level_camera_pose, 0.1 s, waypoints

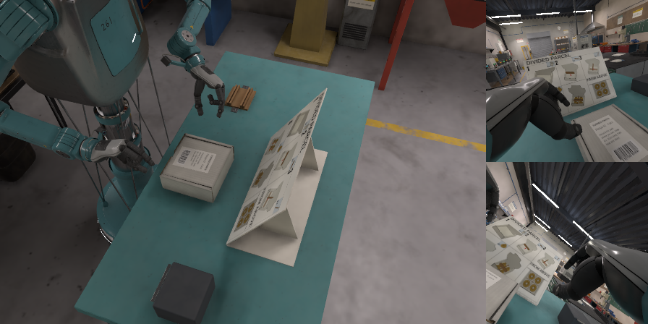R -268 881 690, 79 57 -24, 52 -82 -24, 25, tips 15 19 125, 15 74 125, 6 44 74. L -107 882 889, -4 80 -60, -92 20 33, 28, tips 15 -17 124, 15 -77 126, 6 -43 74. Base. Camera 1057, -1 78 62, 100 1 0
R433720422579557476552418476025t500500500i500500500m500500500 L473721472496580440408520533028t500500500i500500500m500500500 B500500500

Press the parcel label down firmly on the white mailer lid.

R433720422579557477552418477025 L470730461495580441408520534020t500495500i500506500
